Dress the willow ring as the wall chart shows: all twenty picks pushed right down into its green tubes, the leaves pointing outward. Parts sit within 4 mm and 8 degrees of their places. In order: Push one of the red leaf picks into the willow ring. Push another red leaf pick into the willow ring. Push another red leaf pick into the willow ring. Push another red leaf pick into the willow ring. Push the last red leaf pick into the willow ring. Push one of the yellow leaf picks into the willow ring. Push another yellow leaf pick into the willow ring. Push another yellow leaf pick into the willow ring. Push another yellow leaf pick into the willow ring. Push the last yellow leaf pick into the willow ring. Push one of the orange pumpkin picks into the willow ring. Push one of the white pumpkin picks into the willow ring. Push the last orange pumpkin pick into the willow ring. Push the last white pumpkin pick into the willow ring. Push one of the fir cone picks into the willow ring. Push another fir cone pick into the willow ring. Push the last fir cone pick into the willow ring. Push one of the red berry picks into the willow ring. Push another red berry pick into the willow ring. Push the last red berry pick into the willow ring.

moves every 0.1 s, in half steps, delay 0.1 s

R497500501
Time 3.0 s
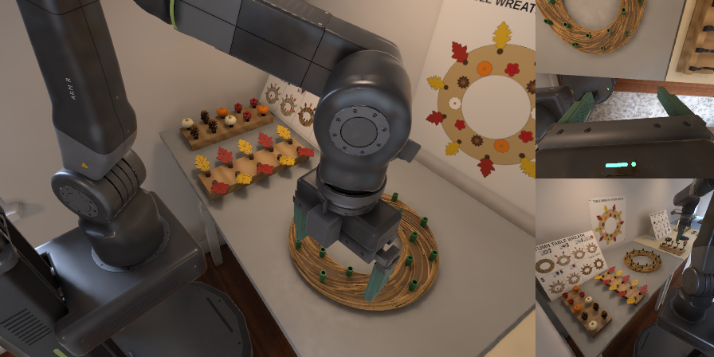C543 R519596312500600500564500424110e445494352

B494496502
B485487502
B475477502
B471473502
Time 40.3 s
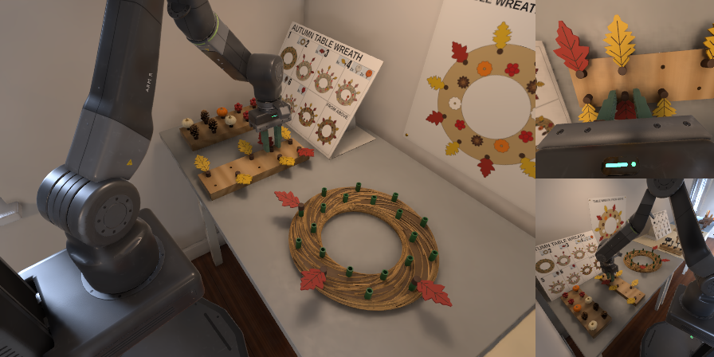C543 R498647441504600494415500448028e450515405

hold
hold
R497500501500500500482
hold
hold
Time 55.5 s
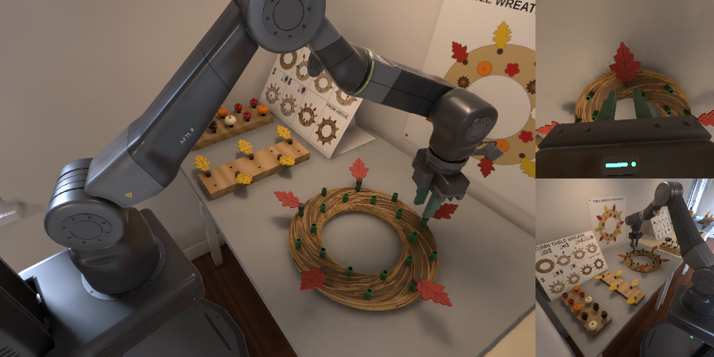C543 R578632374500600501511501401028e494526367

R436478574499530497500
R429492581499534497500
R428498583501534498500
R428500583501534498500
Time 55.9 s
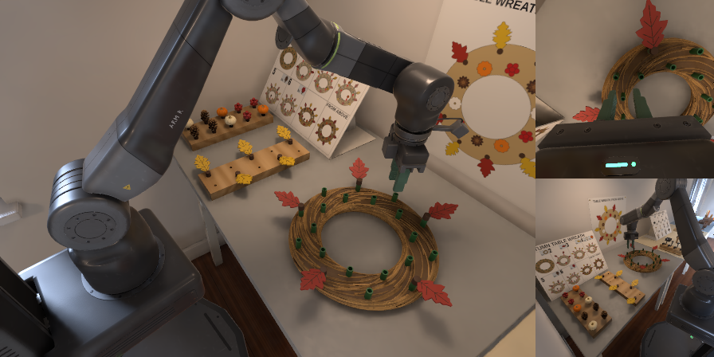C543 R565630389502600501490501401028e483518374

R429500581499534497500
R428500580498534499500
R429500581500536500500
R429500581501536498500
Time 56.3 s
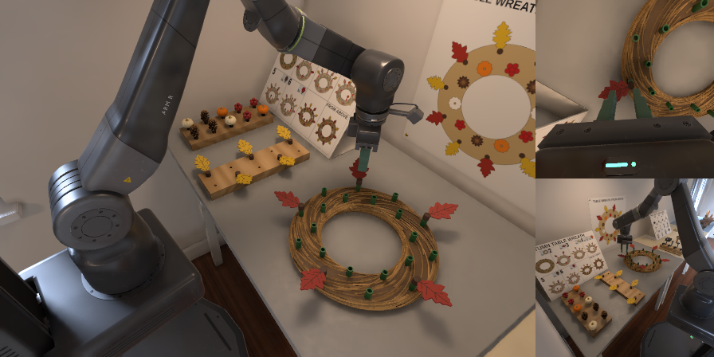C543 R550630407503600499464500407028e474514382

R428502580499534497500
R427500582498534499500
R428500583498534499500
R429502581498534499500
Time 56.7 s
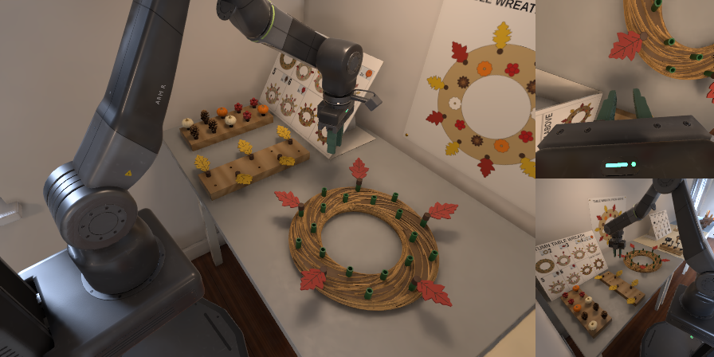C543 R535630424504600497442500419028e465513390

R428502580500534500500
R428502580500534500500
R430504579499534497500
R434518574498534499500
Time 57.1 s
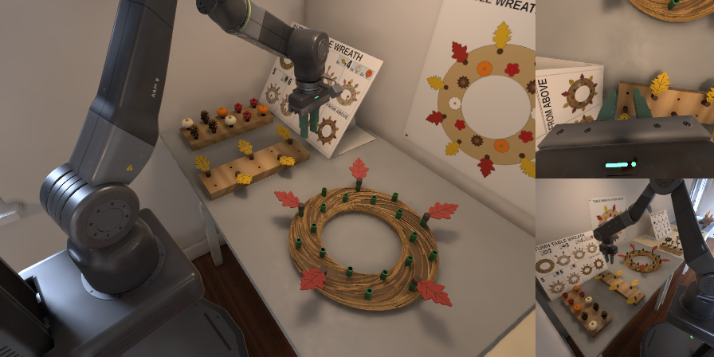C543 R520630441505600495423500436028e457513398

R443530563500530500500
R463534541500518500500
R481530519
R492518505500502500500
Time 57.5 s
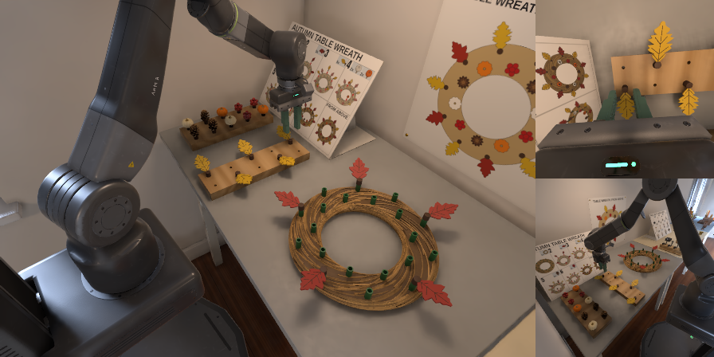C543 R512637451504600494415500448028e455517405

hold
hold
hold
R498518499
R498534499
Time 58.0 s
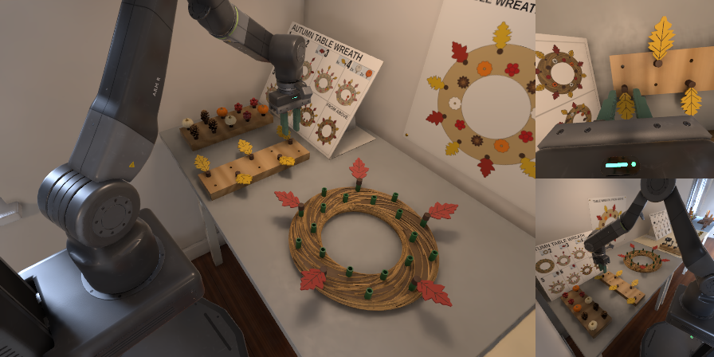C543 R512638451504600494415500448028e456518406

R498542499
R498538499501500498500
R498530499
R498520499
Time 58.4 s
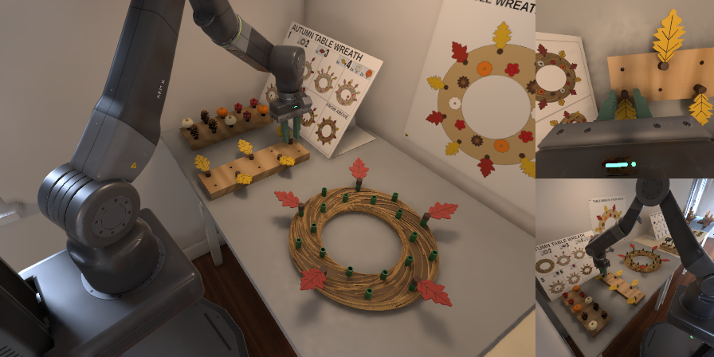C543 R513646450504600494415500448028e458522409

hold
hold
R497500498500500500482
hold
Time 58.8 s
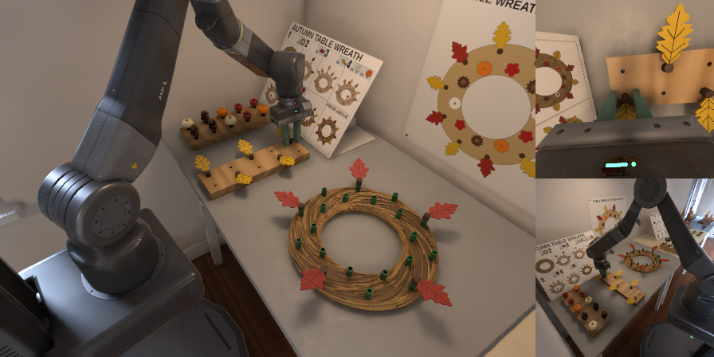C543 R513648450504600494415501448028e458522409

hold
hold
hold
hold
R496492502
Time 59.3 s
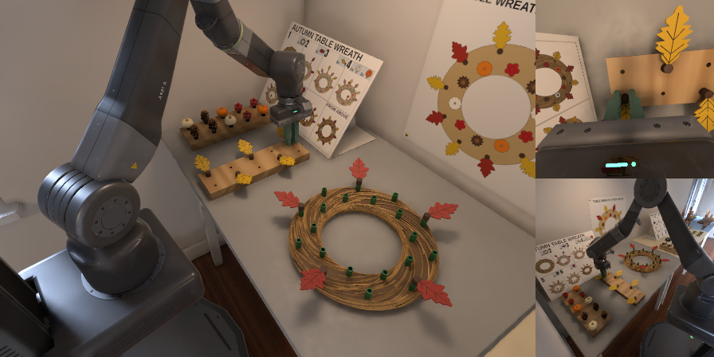C543 R513648450504600494415500448013e458522409

R496480502
R496464502
R496452502500502500500
R500440496500508500500
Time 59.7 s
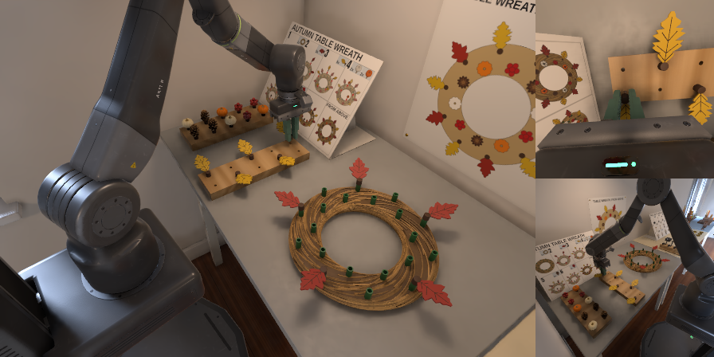C543 R513640450504600494414500448013e456519406

R508436486500516500500
R526440469502526501500
R540450454502534501500
R552468442502536501500
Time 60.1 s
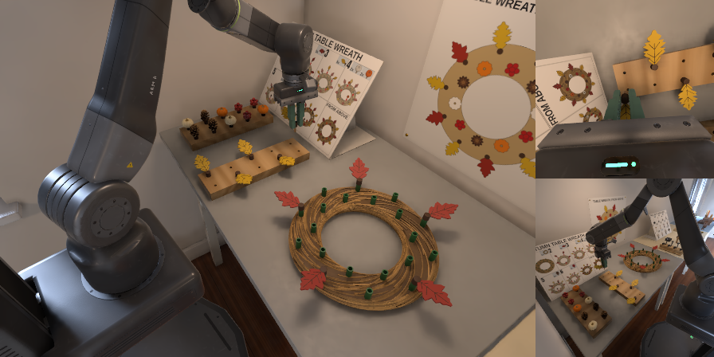C543 R520627443502600495405500468013e456513398

R555484437500536500500
R556498436500536500500
R557500434501536498500
R558502435501536498500
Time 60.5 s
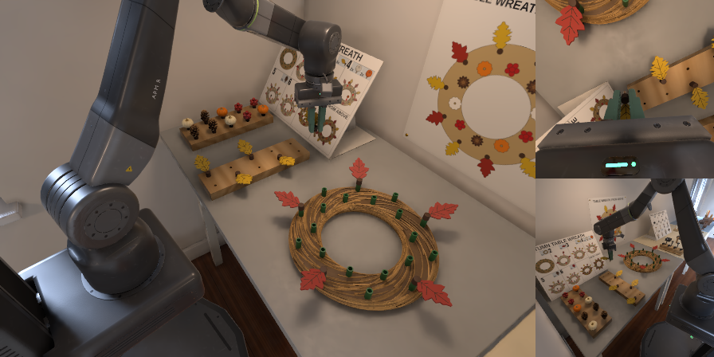C543 R531626431501600496400500491013e463513392

R558500435501536498500
R558502435501536498500
R558500435501536498500
R557500434501536498500
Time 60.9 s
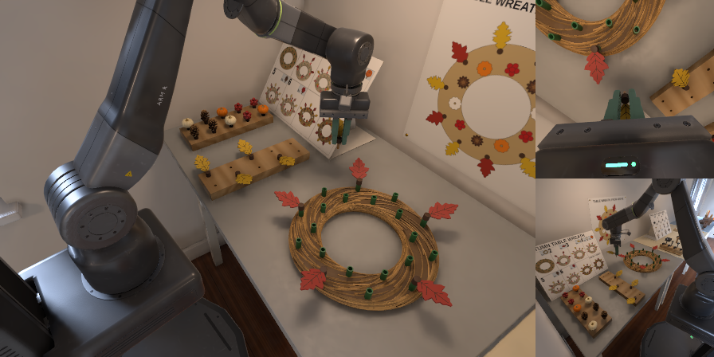C543 R545626416500600497402500518013e470514386

R557500434501536498500
R558500435501536498500
R558502435501538498500
R558504435501538498500
